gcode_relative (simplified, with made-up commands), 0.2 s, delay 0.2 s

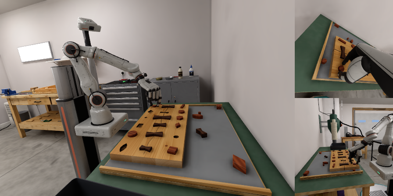R 445 99 62, 3 -2 -100, 94 -34 3, 18, tips 22 39 176, 22 93 178, 10 63 92, -14 60 82, -31 58 74. Base. Camera 727 -876 369, -31 92 -25, 95 29 -10

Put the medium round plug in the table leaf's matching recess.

G91 G1 X-0.4 Y-0.3 Z5.4 A0.0 B0.0 C0.0 S26.1
M100 (thumb) -0.6 -3.0 0.4
M100 (index) -0.9 1.6 0.1
M100 (little) 0.4 0.1 2.1
